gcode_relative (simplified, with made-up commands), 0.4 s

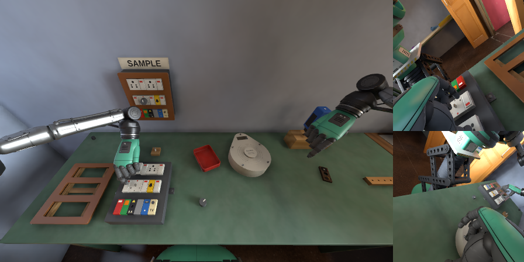R 416 -420 174, -2 -2 -100, -51 86 -1, 43, tips 15 7 125, 15 87 125, 7 44 74, -10 40 66, -22 39 59. L 376 250 82, -15 1 -99, 99 -1 -15, 36, tips 15 -12 124, 15 -82 126, 6 -43 73, -10 -40 64, -22 -40 58. Base. Head 0 38. Camera 133 0 538, 72 0 -69, 0 -100 0

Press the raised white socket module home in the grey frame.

T1 G91 G1 X0.0 Y0.0 Z0.0 A0.0 B0.0 C0.0 S43.3
T2 G91 G1 X-0.8 Y-0.2 Z-14.5 A0.0 B0.0 C0.0 S35.7
T2 M100 (ring) 0.0 0.0 1.1
T2 M100 (little) 0.3 0.5 0.9
